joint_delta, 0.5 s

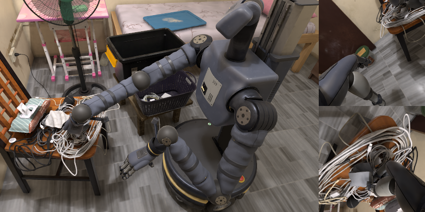R joints 67 -4 -53 40 11 -94 -48, 685 -150 519, 11 -91 -40, 38 41 -83, 0, tips 14 40 125, 17 53 126, 7 45 63, -10 43 56, -22 42 51. L joints 16 19 -22 132 8 -104 30, 456 160 514, 0 0 -100, -100 0 0, 96, tips 15 12 123, 21 -106 124, 4 -106 125, -13 -107 122, -28 -104 102. Torso joints 301. Camera 540 626 1317, -23 -69 -69, -96 26 6

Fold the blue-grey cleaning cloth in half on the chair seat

R503502478493520513510500t501510497i501490497m500500501r500500501l500500500 L500500500500500500500500
